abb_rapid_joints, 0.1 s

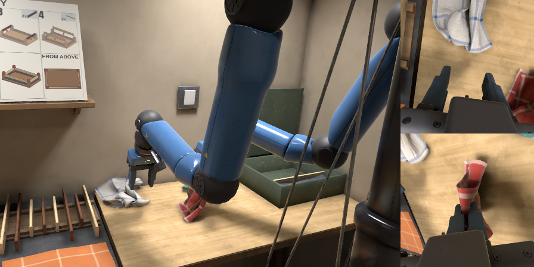R joints -31 16 88 15 -88 34, 487 99 114, 10 37 -93, 0 -93 -37, 10. L joints 8 6 101 2 -89 -8, 536 274 108, 31 0 -95, 0 -100 0, 52. Torso joints 755. Base. Camera -424 577 549, 85 -45 -26, -45 -89 5
T_ROB_R: MoveAbsJ [-31.2,15.6,88.4,15.3,-87.7,33.6], vmax, fine, tool0;
T_ROB_R: g_MoveTo 9.9;
T_ROB_L: MoveAbsJ [8.5,6.3,100.8,2.4,-89.2,-8.1], vmax, fine, tool0;
T_ROB_L: g_MoveTo 51.7;
Set_torso [755.3];
Set_base [0.0,0.0,0.0];

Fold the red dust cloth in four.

T_ROB_R: MoveAbsJ [-27.6,14.1,92.7,17.6,-89.8,31.0], vmax, fine, tool0;
T_ROB_R: g_MoveTo 5.1;
T_ROB_L: MoveAbsJ [8.5,6.3,100.7,2.3,-89.2,-8.1], vmax, fine, tool0;
